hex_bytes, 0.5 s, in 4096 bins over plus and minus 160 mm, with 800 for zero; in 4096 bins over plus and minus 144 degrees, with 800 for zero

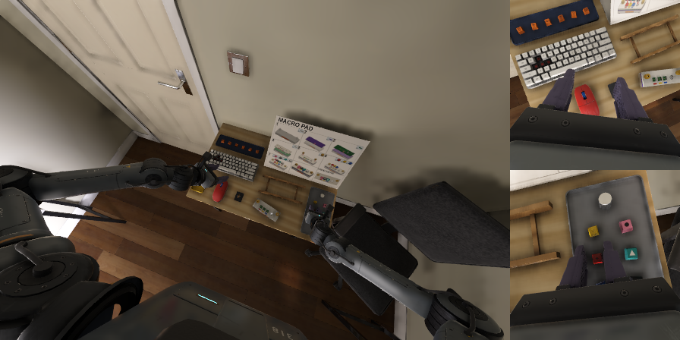R 301 876 129, 20 79 58, 94 0 -33, 28. L -152 702 260, 45 81 38, 65 0 -76, 60. Base. Camera 903, 0 93 36, 100 0 0

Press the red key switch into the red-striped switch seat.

7FC805801800800800FFF8008008008008008005BE800800800
